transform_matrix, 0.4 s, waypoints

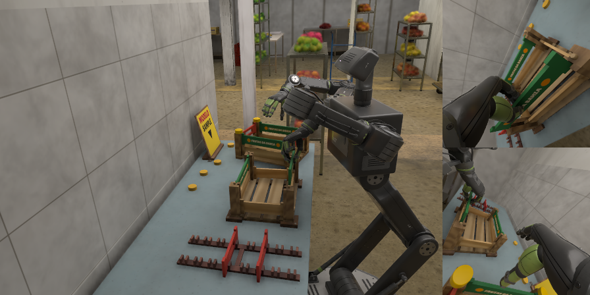R 279 -365 276, 30 28 -91, 67 62 41, 96, tips 15 -12 123, 21 106 124, 4 106 125, -13 107 122, -28 104 102. L 287 -19 197, 15 41 -90, -94 35 0, 4, tips 16 -37 124, 24 -55 126, 7 -55 126, -10 -43 56, -22 -42 51. Base. Camera 618 1231 804, -3 -92 -39, -100 7 -7
right matrix: -0.680 0.670 0.298 0.279 0.733 0.619 0.281 -0.365 0.004 0.409 -0.912 0.276; gripper: 0.096; thumb: 0.015 -0.012 0.123; index: 0.021 0.106 0.124; middle: 0.004 0.106 0.125; ring: -0.013 0.107 0.122; little: -0.028 0.104 0.102
left matrix: -0.317 -0.937 0.148 0.287 -0.843 0.350 0.408 -0.019 -0.434 0.004 -0.901 0.197; gripper: 0.004; thumb: 0.016 -0.037 0.124; index: 0.024 -0.055 0.126; middle: 0.007 -0.055 0.126; ring: -0.010 -0.043 0.056; little: -0.022 -0.042 0.051
base: 0.000 0.000 0.000

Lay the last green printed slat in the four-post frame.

right matrix: -0.680 0.670 0.297 0.280 0.733 0.620 0.281 -0.365 0.004 0.409 -0.913 0.276
left matrix: -0.331 -0.933 0.143 0.288 -0.853 0.360 0.379 -0.021 -0.405 0.004 -0.914 0.190; gripper: 0.000; thumb: 0.019 -0.054 0.118; index: 0.022 -0.044 0.121; middle: 0.006 -0.048 0.122
